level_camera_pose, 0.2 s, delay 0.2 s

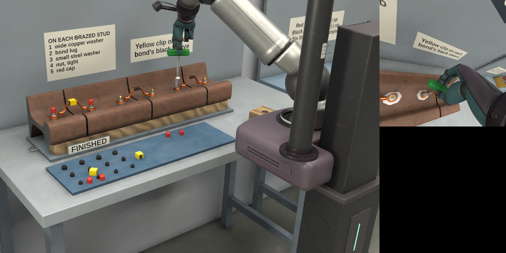R -19 496 1749, 0 100 -2, -13 2 99, 14, tips 15 33 124, 24 61 125, 6 62 125, -10 43 56, -22 42 51. Base. Camera 1539, 2 41 91, 100 -4 0
R495624687500600498487502599014t500500500i500500500m500500500r500500500l500500500 B500500500

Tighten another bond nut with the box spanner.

R495625688501600500553500585000t505530487i497486494m499486494l501499501
